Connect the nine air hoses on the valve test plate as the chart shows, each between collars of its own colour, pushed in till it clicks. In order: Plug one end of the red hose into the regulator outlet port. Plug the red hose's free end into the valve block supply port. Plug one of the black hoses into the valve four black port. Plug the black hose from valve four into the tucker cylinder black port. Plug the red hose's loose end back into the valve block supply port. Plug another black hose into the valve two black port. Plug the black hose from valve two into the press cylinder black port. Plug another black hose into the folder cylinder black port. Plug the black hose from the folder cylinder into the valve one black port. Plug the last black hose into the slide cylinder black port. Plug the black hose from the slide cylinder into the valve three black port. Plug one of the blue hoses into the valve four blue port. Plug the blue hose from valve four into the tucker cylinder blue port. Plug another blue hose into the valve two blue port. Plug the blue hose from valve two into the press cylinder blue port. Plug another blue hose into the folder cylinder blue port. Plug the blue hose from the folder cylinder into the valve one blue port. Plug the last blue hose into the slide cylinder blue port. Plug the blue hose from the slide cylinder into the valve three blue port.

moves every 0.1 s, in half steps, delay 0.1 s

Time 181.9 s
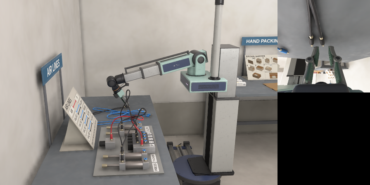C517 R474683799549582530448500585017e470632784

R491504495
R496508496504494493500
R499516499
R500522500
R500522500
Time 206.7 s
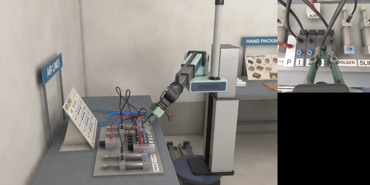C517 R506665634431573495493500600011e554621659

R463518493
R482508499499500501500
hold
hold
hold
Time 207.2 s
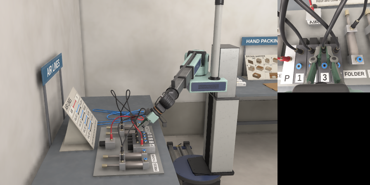C517 R500669632430571496494500600011e550624657

hold
hold
hold
hold
hold
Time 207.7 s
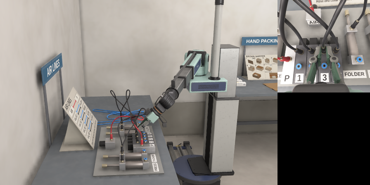C517 R500668633430571496494500600011e550624657

hold
hold
hold
hold
R500504500
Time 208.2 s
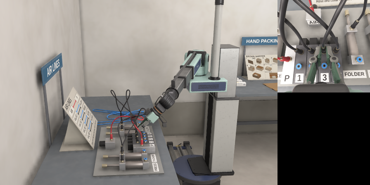C517 R500668633430571496494500600011e550624657

R501510499500500503500
R501514499
R501514499
R500514500
R500514500
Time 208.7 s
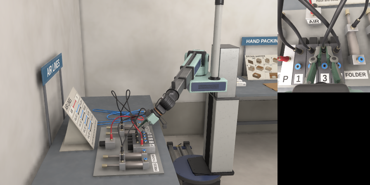C517 R500671632429570496494500600011e550626657

hold
hold
hold
hold
hold
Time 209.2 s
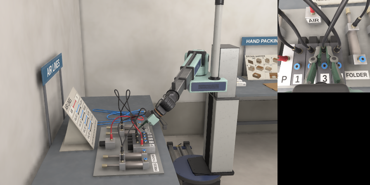C517 R500672632429570496494500600011e551627657

R500514500
R500520500
R500526500
R500526500
R500528500
R499526499
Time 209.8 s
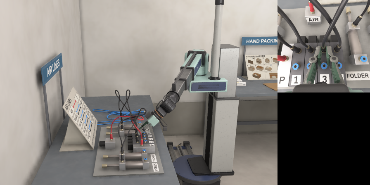C517 R500674632428569496494500600011e551630657

hold
hold
R499508499
R500498500
R500496500
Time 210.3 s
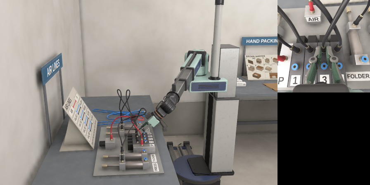C517 R500674632428569496494500600011e551630657

R500496500
hold
hold
hold
hold
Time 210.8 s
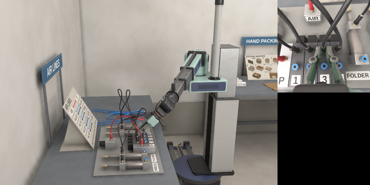C517 R500674632429570496495500600011e550629657

hold
R500498500
R500502500500500500514
R500502500500500500513
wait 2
R504496501
R521482504
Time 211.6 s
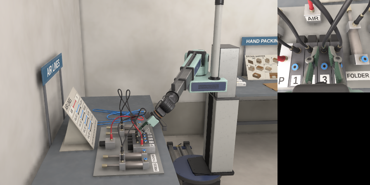C517 R500674632429570496495500600025e550629657

R541464512500498497500
R563452535501496493500
R573446563501496487500
R561448590502494480500
R540452609501494473500
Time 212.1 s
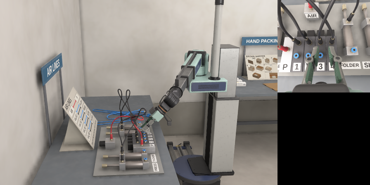C517 R511666639433574495493500600025e559618667

R508460620503494467500
R487468625503496465500
R471478627505496463500
R467490628503498465500
R466500630503498465500
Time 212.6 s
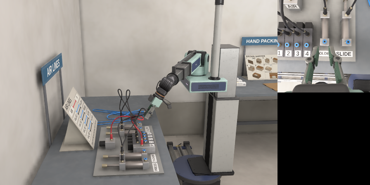C517 R510658665452588495489500599025e548606692

R467508628503498465500
R467516628506496464500
R466520627506496464500
R463524627506496464500
R460526624506496462500
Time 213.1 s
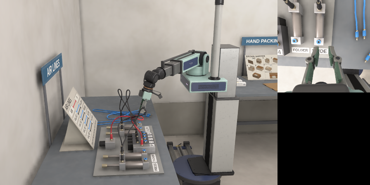C517 R503661693477597497486500599025e531604715

R455528617506496459500
R451528605507496457500
R446530586507496455500
R444530568507496455500
R443530548509496453500
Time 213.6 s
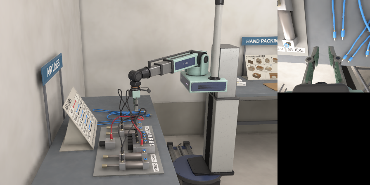C517 R493667715508600501483501599025e506609730

R444530533510496454500
R447530516510494454500
R449528504509494456500
R458530498509494459500
R467530494510494463500
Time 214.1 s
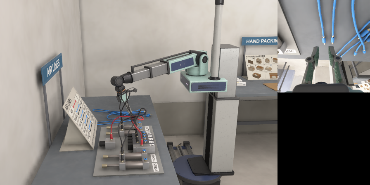C517 R481673721540591508480501598025e478619728

R484532493509494470500
R497532494506496476500
R504524498
hold
hold
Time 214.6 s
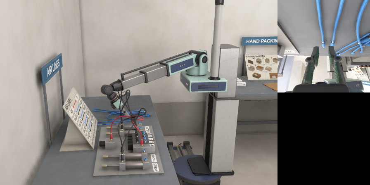C517 R479679720556581514477500597025e468628724

hold
hold
R520508505500498497494
R541516509501498496500
R557520512501498496500
R557520512501500496500
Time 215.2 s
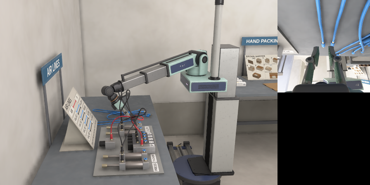C517 R484682721558580515476500597019e473631725

R540518510501500496500
R521518506
R507520501
R501524499
R500522500
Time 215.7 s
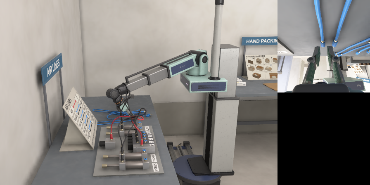C517 R489685722559579515476500597019e477635726

R500516500
hold
R500504500
R500502500500500500481
hold
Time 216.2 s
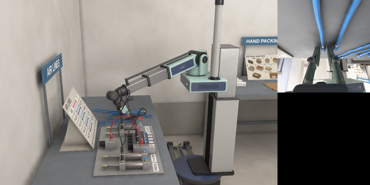C517 R489688722559579515476500597019e477637726

hold
hold
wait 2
R501498501
R506496503499500501500
R510496501
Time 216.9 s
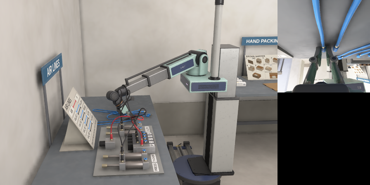C517 R490688722559579515476500597011e477637726

R514494502
R514494502
R513494504500500503500
R513494504
R513494504
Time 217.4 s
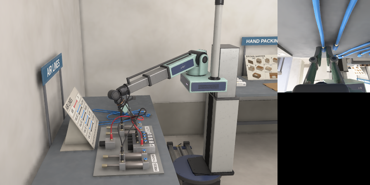C517 R492687723558580515476500597011e480635727

R514494502
R514494502
R514494502499500501500
R513494504
R513494504
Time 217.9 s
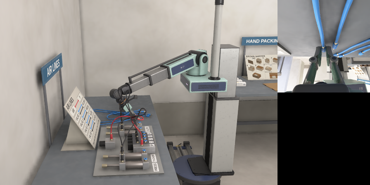C517 R495686724557581514476500597011e484634728

R514494502
R511496502500500503500
R509496503
R504498501
hold
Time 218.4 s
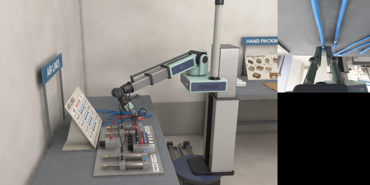C517 R497685724556582514476500597011e486632729

hold
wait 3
R504500501
R509500503
R513500504
R514500502
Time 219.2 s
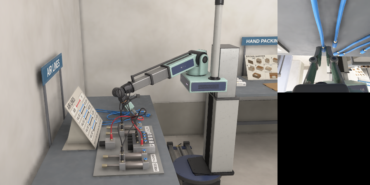C517 R498685724556582514476500597011e487632729

R514500502
R516500504
R517500505
R517500505
R517500505
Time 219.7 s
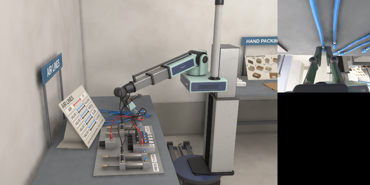C517 R501685725556582514476500597011e490632730

R517500505
R516498504
R511498502
hold
hold
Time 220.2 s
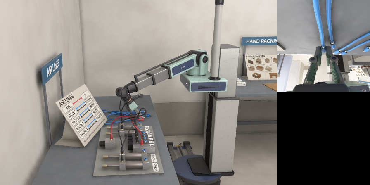C517 R504684726556582514476500597011e492632731

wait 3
R501512501
R501524501501500499514
R501522501
hold
R500504500
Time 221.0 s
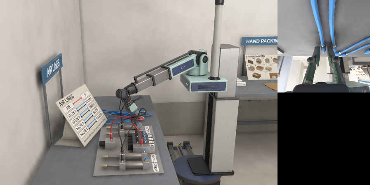C517 R504688726557581515476499597026e492635730

hold
R500494500
R499482499499500501500
R487464496497500503500
R471450492497502509540
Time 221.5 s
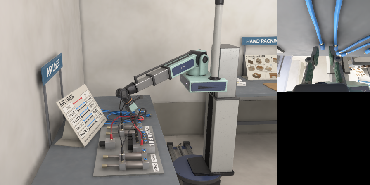C517 R503684725556582514476500597026e492633730

R447450486496510516500
R427458478495516526500
R414476474495522531500
R409490472495526534500
R410500473497526533500
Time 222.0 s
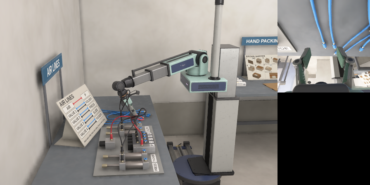C517 R489677721542591506487500599066e486622731

R410502473498526534500
R412504474498526534500
R410504473500526535500
R407506476501528534500
R403508477502526535500
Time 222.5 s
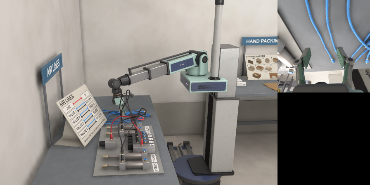C517 R469678715519598499507500600066e480619728

R393516485504526534500
R391520493505522530500
R418518500503516520500
R456510500
hold
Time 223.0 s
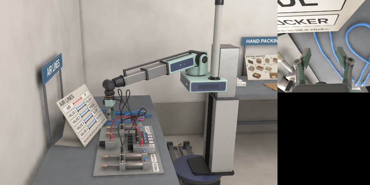C517 R450681713501600500522500598066e471621726

hold
hold
R489516503500500500496
R476532508
R471540508500502500500
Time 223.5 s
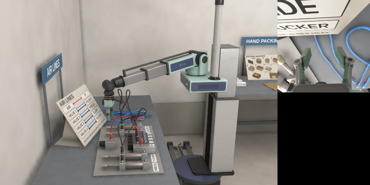C517 R448684714501600500522500598062e470623726

R476538508
R487526505
R494516503
hold
hold
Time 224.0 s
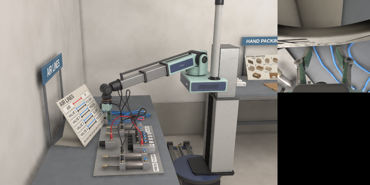C517 R446689715501600500523500597062e467628727

R500500500500500500483
hold
hold
hold
R500502500500498500490
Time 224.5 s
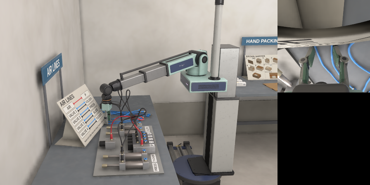C517 R445689715500600500523500597046e467627727

R500502500500498500490
R500502500500498500490
R500502500500500500490
R500502500500500500490
R500502500500500500490
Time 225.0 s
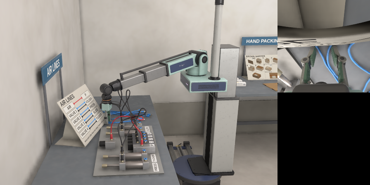C517 R445689715500600500522500597040e467627727

R501502499500500500490
R501502499500500500490
R501502499501500499490
R500502500501500499490
hold
